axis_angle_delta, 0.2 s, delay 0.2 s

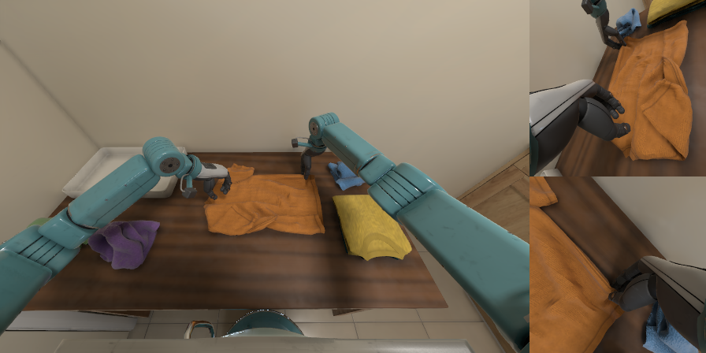R 603 -162 837, -50 -1 -87, 87 0 -50, 0, tips 17 44 122, 22 57 125, 4 53 124. L 485 146 890, -8 5 -100, -72 69 9, 20, tips 15 -29 124, 21 -64 125, 4 -65 125. Base. Head 0 49. Camera 149 0 1354, 66 0 -75, 0 -100 0

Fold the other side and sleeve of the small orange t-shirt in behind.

right thumb: 0.3 3.0 -1.7; index: -0.3 -2.5 -1.2; middle: 0.1 -1.0 -0.5
left position: -0.2 -2.4 -0.7; rotation: 0.37 0.51 0.78 13.6; thumb: 0.0 0.0 0.0; index: 0.0 0.0 0.0; middle: 0.0 0.0 0.0
base: 0.0 0.0 0.0
head: 0.1 0.0
